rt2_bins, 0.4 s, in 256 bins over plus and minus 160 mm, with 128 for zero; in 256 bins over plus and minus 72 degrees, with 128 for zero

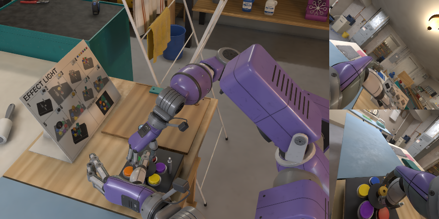R 527 26 133, -1 0 -100, 68 73 -1, 23, tips 15 28 124, 24 65 125, 7 66 125, -10 40 61. L 481 253 405, 47 -88 -8, -88 -47 -4, 96, tips 15 12 123, 21 -106 124, 4 -106 125, -13 -107 122. Base. Camera 211 722 986, 26 -72 -64, -94 -33 -1

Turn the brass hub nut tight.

0 128 128 128 127 128 53 236 128 131 127 127 127 128 127 127 127 128 129 126 128 128 128 128 128 128 0 128 128 128 128 128 128 128 128 128 128 128 128 128 128 128
